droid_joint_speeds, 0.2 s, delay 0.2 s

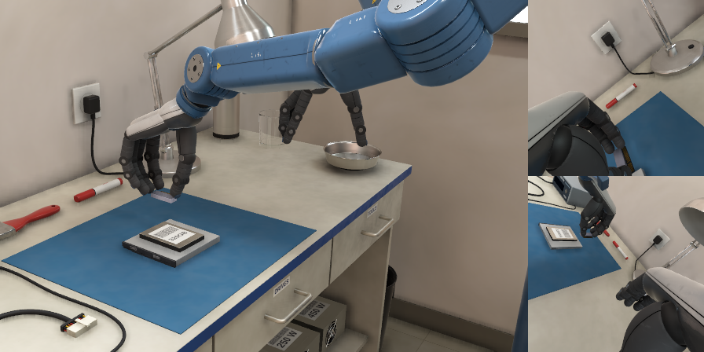R joints 28 67 -96 135 -13 -79 111, 360 -300 140, 0 0 -100, 96 -29 0, 136, tips 21 -15 175, 30 149 177, 5 149 178, -18 150 173, -40 147 146. L joints 49 6 -83 67 33 -40 26, 719 -200 88, 3 -1 -100, -69 72 -3, 30, tips 20 -40 177, 29 -89 178, 5 -93 178, -18 -85 173, -39 -88 155. Torso joints 620. Camera 830 1014 562, -23 -91 -35, -97 24 3

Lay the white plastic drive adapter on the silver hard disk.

[0.00, 0.00, 0.00, 0.00, 0.00, 0.01, 0.00, 0.00, 0.000, 0.000, 0.000, 0.000, 0.000, 0.000, 0.000, 0.000, 0.000, 0.000, 0.000, 0.000, 0.000, 0.000, 0.000, -0.06, 0.24, 0.01, 0.15, 0.04, 0.08, -0.11, 0.89, 0.000, 0.000, 0.000, 0.000, 0.000, 0.000, 0.000, 0.000, 0.000, 0.000, 0.000, 0.000, 0.000, 0.000, 0.000, 0.000]
